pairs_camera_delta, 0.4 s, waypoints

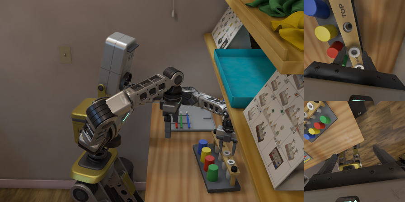R 77 99 1346, 1 89 46, -29 44 -85, 110. L 355 237 1658, 0 89 45, 93 17 -34, 48. Base. Camera 1932, -1 -89 -46

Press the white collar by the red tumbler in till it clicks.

R: position x=+0 y=+0 z=+0 | L: position x=+0 y=-9 z=-4 grip=-34 | base forward=+0 left=+0 turn_left=+0.0
